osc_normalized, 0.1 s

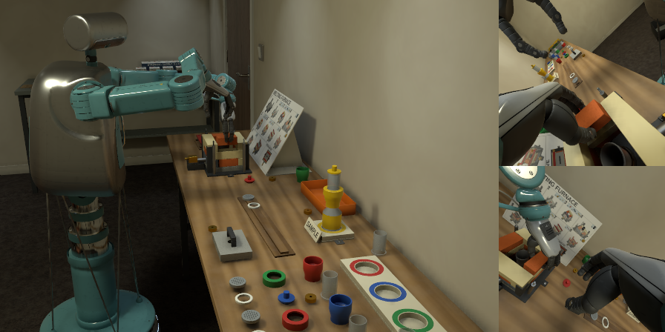R 497 -38 264, -8 7 -99, 100 -3 -8, 49, tips 15 14 124, 21 79 126, 4 79 126. L 553 74 142, -1 1 -100, 1 100 1, 35, tips 15 -22 124, 21 -71 125, 4 -72 125. Base. Camera 182 -1869 699, 22 92 -32, 97 -23 -1

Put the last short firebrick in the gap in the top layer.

[0.000, 0.000, 0.000, 0.000, 0.000, 0.000, -0.03, 0.000, 0.000, 0.000, 0.000, 0.000, 0.000, 0.000, 0.000, 0.000, -0.005, 0.001, -0.042, 0.000, 0.000, 0.000, 0.58, 0.000, 0.000, 0.000, 0.000, 0.000, 0.000, 0.000, 0.000, 0.000, 0.000, 0.000, 0.000]
